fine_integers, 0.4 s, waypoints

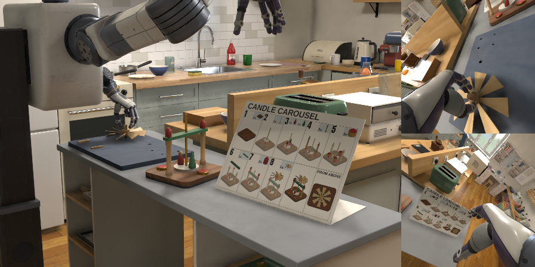R 409 -395 506, 0 0 -100, 100 0 0, 96, tips 15 -12 123, 21 106 124, 4 106 125, -13 107 122, -28 104 102. L 556 550 76, -1 0 -100, -64 77 1, 32, tips 15 -24 125, 23 -71 125, 6 -70 126, -10 -40 66, -22 -39 60. Base. Camera -543 -1424 563, 59 78 -23, 80 -60 0
40931,-39466,50562,-22214,-22214,2,9600,1494,-1202,12307,2112,10563,12425,394,10632,12533,-1255,10667,12163,-2815,10435,10223,55621,55044,7592,10655,-29462,-43,3193,1496,-2360,12453,2348,-7056,12543,623,-7049,12574,-992,-4018,6599,-2158,-3873,5962,0,0,0

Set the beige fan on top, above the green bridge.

40900,-39480,50584,-22218,-22213,-4,9600,1492,-1200,12307,2112,10562,12425,393,10631,12533,-1256,10666,12164,-2816,10434,10224,55605,55050,7606,10657,-29459,-48,1464,1497,-3160,12454,2347,-6171,12543,623,-5986,12574,-994,-4019,6601,-2138,-3875,5974,1,6,-1
